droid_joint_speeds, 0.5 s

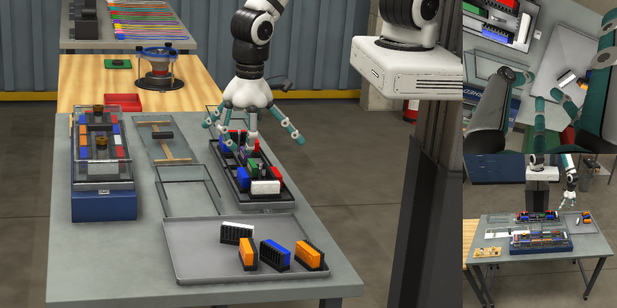R joints -34 32 109 -2 39 -26, 480 275 1034, 0 -2 -100, 49 87 -2, 39, tips 0 -28 146, 113 -37 129, 16 22 147, -16 22 146, -109 -35 133. Torso joints 836. Base. Camera 696 1819 1583, -11 -93 -35, -99 10 5

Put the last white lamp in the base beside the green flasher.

[-0.25, 0.56, -0.62, 0.04, 0.04, -0.08, 0.75, 0.000, 0.000, 0.000, 0.000, 0.000, 0.000, 0.000, 0.000, 0.000, 0.000, 0.000, 0.000, 0.000, 0.000, 0.000, 0.000, 0.000, 0.000, 0.000]
